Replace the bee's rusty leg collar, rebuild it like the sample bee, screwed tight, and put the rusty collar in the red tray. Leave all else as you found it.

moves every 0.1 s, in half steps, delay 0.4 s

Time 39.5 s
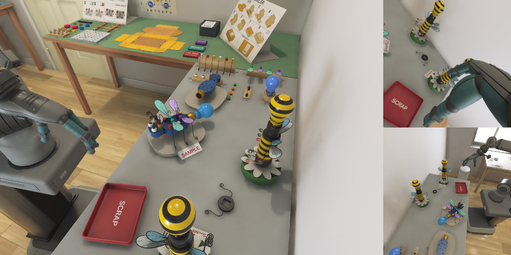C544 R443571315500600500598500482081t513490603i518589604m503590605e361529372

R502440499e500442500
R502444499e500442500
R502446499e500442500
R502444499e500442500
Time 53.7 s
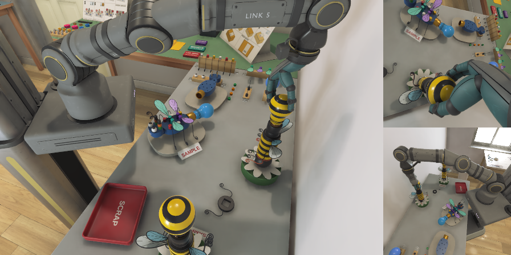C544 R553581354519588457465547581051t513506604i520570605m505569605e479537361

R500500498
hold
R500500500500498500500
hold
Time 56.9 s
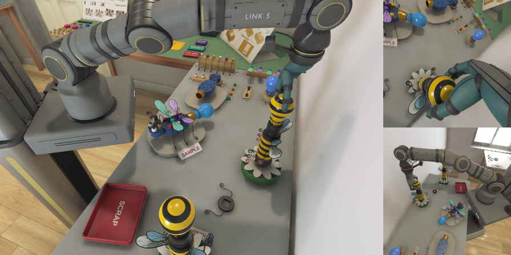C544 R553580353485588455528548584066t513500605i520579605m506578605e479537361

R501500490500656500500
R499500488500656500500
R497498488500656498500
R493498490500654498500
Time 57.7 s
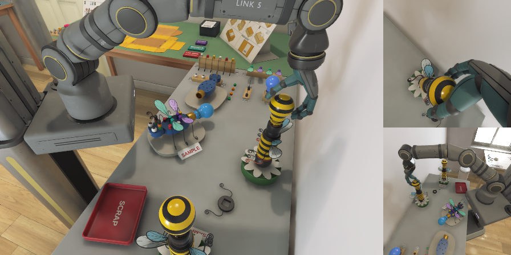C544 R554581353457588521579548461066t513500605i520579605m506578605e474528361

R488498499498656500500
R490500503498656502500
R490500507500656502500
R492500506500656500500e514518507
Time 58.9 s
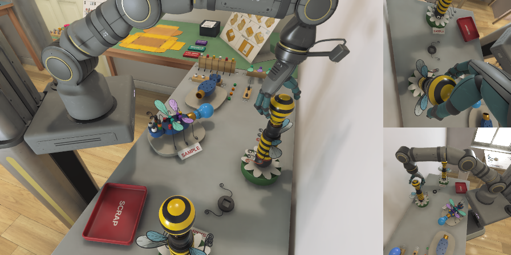C544 R553580353546588510414547482066t513500605i520579605m506578605e476528369

R500498500t500503500i500497500m500497500
R500496500t500508500i500491500m500492500
Rt500502500i500499500m500499500
R500498500500498500500t500510500i500495500m500495499
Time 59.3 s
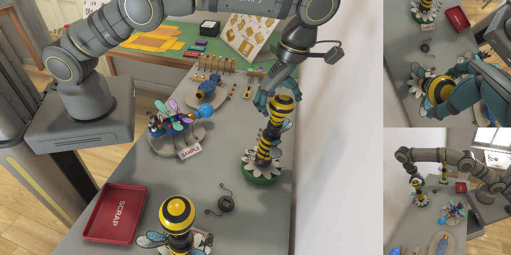C544 R553580353547588504412547494066t513500605i520579605m506578605e477529369

R500500498500488500500t500504500i500496500m500496500
R500502498500474500500t499500500m500495500
R500502496500450500500t500506500m500498500
R502502494500424500500t500517499i499494500m500494499
R504502492500394500500t501526496i499489499m500490498
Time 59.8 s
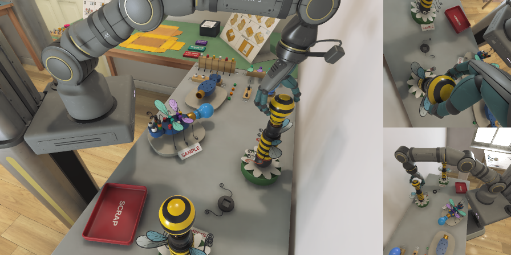C544 R553580353547588504412547494056t513505605i520574605m506574605e477529369

R506502492500370500500t501526496
R508500492500354498500t501527495i499487499m500488498
R510500493500346498500
R512500493500344498500t501526495
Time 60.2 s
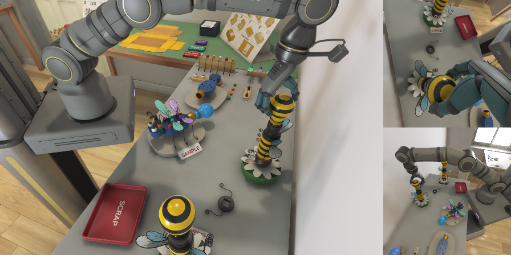C544 R552580353545588514416547474052t513506605i520571605m506571605e476528369

R512500497498344500500
R512500499498344500500
R512500503500344500500
R512500505500344500500e500512470
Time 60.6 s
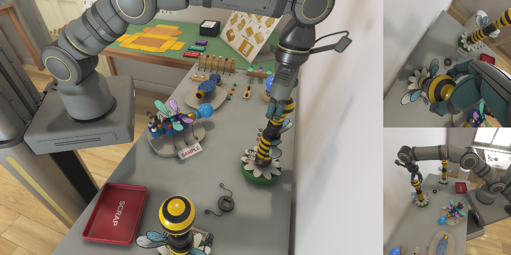C544 R553580353528588538448547429050t513508605i520571605m506571605e474525368

R510500507500344498500
R509500510502344498500
R507500510502344500500t503525496
R505500512500344500500
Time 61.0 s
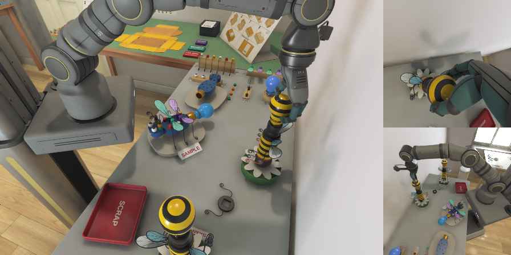C544 R553580352485588544528547416050t512508604i520571605m505571605e473525365

R503500512500344500500
R501500514500344500500t503524496i499488499
R497500512502344500500m500489498
R495500512502344500500t502523496
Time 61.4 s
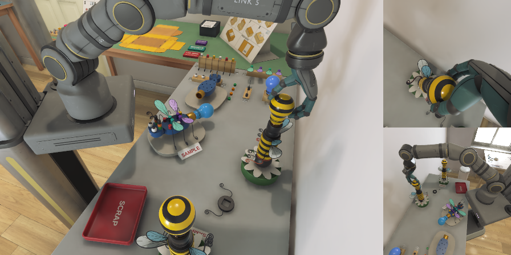C544 R553580353456588518582547466050t512508604i520571605m505571605e474527361

R493500510502344500500i500489499
R490500509500344500500
R488500507500344500500
R486500505500344502500
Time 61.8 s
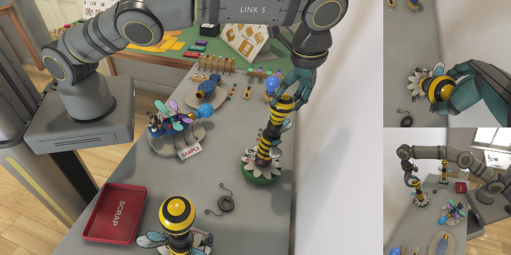C544 R554580353458588478579547539051t513507604i520571605m505570605e476533360

R486500501500344502500t501522497i499490499m500490498
R488500499500344502500m500491498
R488500497500348500500t501521498
R492500494500364500500i499491500
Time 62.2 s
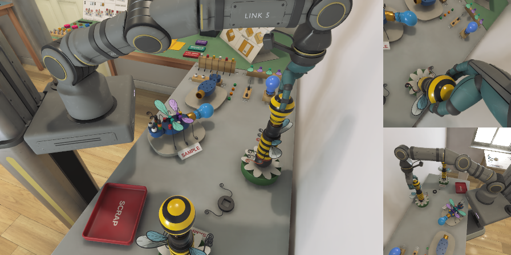C544 R553580353489588454522547585051t513507604i520571605m505570605e479537360

R494500494500388500500t502523497
R496500496500426500500t502526496i499489499m500490498e493494488
Rt502527495i499488499m500489498
hold
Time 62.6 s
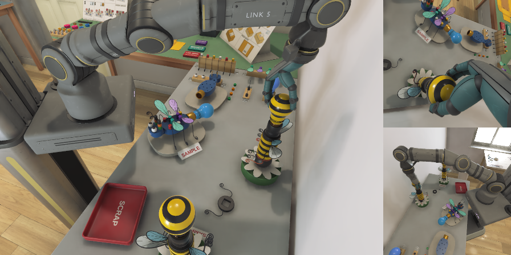C544 R553580353527588461450547573051t513507604i520570605m505570605e479537361

hold
hold
hold
Rt500514499i500494500m500494499
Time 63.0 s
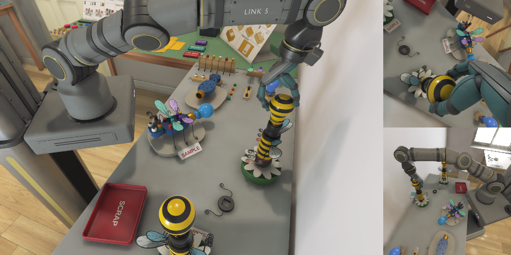C544 R553580353542588479421547540051t513507605i520570605m505570605e478535359

Rt500501500i500500501m500499500
Rt500499500i500501500m500501500
Rt500499500i500502500m500502500
Rt500499500i500502500m500503500
Rt500498500i500503500m500503500
Rt500494500i500506500m500506500
Rt500495500
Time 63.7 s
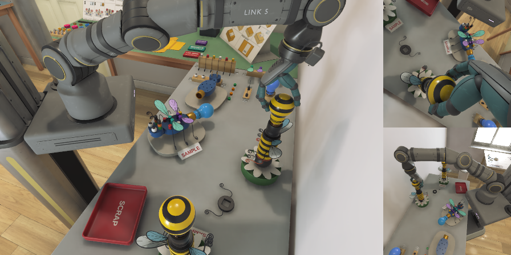C544 R553580353542588480421547539055t513504604i520572606m505571605e477535359

Rt500498500m500504500
hold
hold
hold
R500498500500518500500
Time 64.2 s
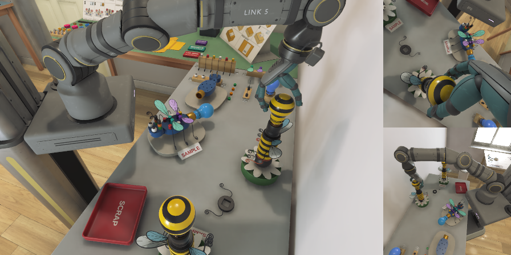C544 R553580353542588480421547539063t513500604i520576606m505576605e477535359

R502498502500552500500
R504498504500590500500
R506498506500622500500
R508500508500640502500
R510500505500650502500
R512500503500654500500
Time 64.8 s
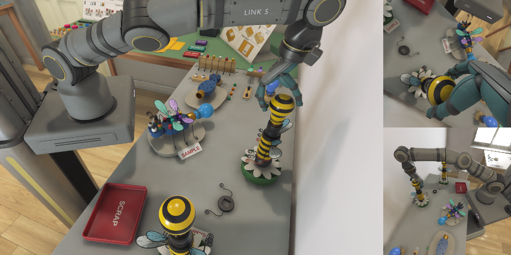C544 R553580353541588478423547542066t513499604i520578606m505578605e478535359

R512500499500656500500
R510498497502656500500
R510498495502656500500
R510498493502656500500
